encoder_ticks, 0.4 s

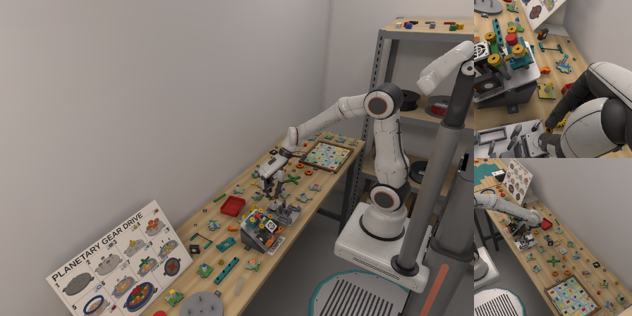R joints 6 8 124 38 55 -104, 513 106 97, -14 12 -98, 64 77 0, 0, tips 22 52 176, 23 82 178, 9 64 89, -14 61 80, -31 59 72. Torso joints 504. Base. Camera -60 1024 1004, 54 -65 -54, -80 -60 -8
2112,2134,3454,2479,2675,867,0,22,52,176,23,82,178,9,64,89,-14,61,80,-31,59,72,504,0,0,2048

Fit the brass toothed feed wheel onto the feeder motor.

2114,2138,3454,2486,2673,859,0,22,55,175,23,77,177,9,62,94,-14,60,83,-30,58,76,504,0,0,2048
